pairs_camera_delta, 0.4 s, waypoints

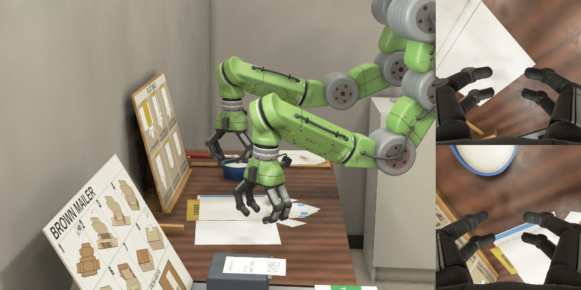R 39 46 2068, 0 97 23, 91 10 -41, 50, tips 18 -37 139, 18 29 131, -18 28 131, -18 -29 131. L 100 171 1684, -5 96 29, 71 24 -67, 44, tips 18 30 130, 18 -30 130, -18 -30 130, -18 29 130. Base. Camera 617, 0 -97 -24

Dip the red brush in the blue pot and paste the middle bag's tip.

R: position x=+2 y=-18 z=+67 rotation rx=+0.3 ry=+17.2 rz=+4.0 grip=-17 thumb thumb_x=+0 thumb_y=+9 thumb_z=-6 index index_x=+0 index_y=-11 index_z=-4 middle middle_x=+0 middle_y=-10 middle_z=-4 ring ring_x=+0 ring_y=+10 ring_z=-4 | L: position x=+1 y=+1 z=+0 rotation rx=-0.4 ry=+0.0 rz=-0.1 grip=+1 thumb thumb_x=+0 thumb_y=+0 thumb_z=+0 index index_x=+0 index_y=+0 index_z=+0 middle middle_x=+0 middle_y=+0 middle_z=+0 ring ring_x=+0 ring_y=+0 ring_z=+0 | base forward=+0 left=+0 turn_left=+0.0
